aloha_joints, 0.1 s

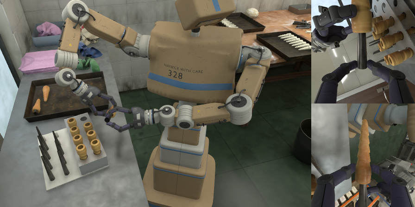R joints -27 136 -5 109 -2 58 42, 317 -308 182, -15 66 -74, -38 65 66, 25, tips 0 -20 145, 0 21 146. L joints 78 -8 -103 77 10 -9 60, 399 -278 212, 23 -97 -10, 32 17 -93, 14, tips 0 14 145, 0 -17 146. Torso joints 493. Base. Camera 1025 70 863, -75 -19 -63, -24 97 0
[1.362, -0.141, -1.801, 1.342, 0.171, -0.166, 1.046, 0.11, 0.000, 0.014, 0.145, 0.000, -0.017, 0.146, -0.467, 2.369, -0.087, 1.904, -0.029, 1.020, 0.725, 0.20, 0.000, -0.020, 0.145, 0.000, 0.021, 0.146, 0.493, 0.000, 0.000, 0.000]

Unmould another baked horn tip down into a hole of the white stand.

[1.396, -0.131, -1.772, 1.240, 0.134, -0.053, 1.088, 0.00, 0.000, 0.000, 0.139, 0.000, 0.005, 0.137, -0.409, 2.351, -0.182, 1.980, -0.047, 0.980, 0.657, 0.08, 0.000, -0.016, 0.144, 0.000, 0.014, 0.144, 0.494, 0.000, 0.000, 0.000]
